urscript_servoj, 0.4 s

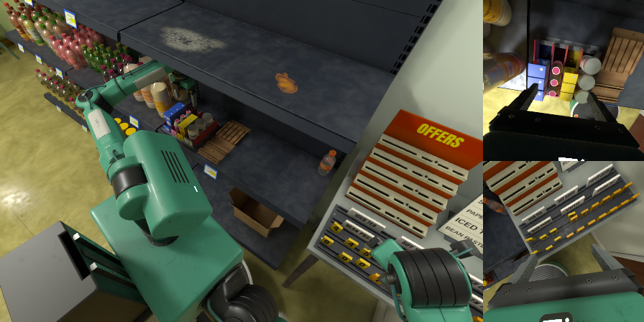R joints 130 85 -78 132 -73 113 -120, 357 -409 372, 41 -9 -91, -21 -98 0, 110. L joints 92 83 -79 98 92 -103 24, 491 573 189, 0 0 -100, 16 -99 0, 100. Torso joints 442. Base. Camera 39 -248 916, 43 41 -81, 71 -70 2
servoj([2.2733, 1.4843, -1.3627, 2.3020, -1.2755, 1.9757, -2.0908]) # right
rq_move(0) # right
servoj([1.6049, 1.4557, -1.3766, 1.7074, 1.6064, -1.7954, 0.4162]) # left
rq_move(22) # left
set_torso([0.442])
set_base([0.000, 0.000, 0.0000])

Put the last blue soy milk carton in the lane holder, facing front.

servoj([1.6019, 1.4565, -1.3757, 1.7090, 1.6066, -1.7935, 0.4175]) # left
rq_move(0) # left
set_base([0.000, 0.000, -0.0002])
